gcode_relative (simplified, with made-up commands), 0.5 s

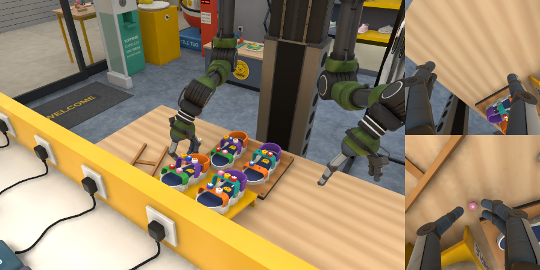R 504 -116 32, 0 0 -100, -96 26 0, 32, tips 0 -25 145, 12 23 147, -12 24 147. L 414 388 136, 0 0 -100, 71 -71 0, 126, tips 0 75 146, 12 -74 146, -12 -74 146. Base. Camera 1102 439 691, -64 -51 -57, -60 80 -3

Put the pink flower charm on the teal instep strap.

T1 G91 G1 X0.9 Y0.5 Z-16.4 A0.0 B0.1 C-0.5 S14.3
T1 M100 (thumb) 0.0 9.3 0.1
T1 M100 (index) 0.0 -9.2 -0.1
T1 M100 (middle) 0.0 -11.3 0.1
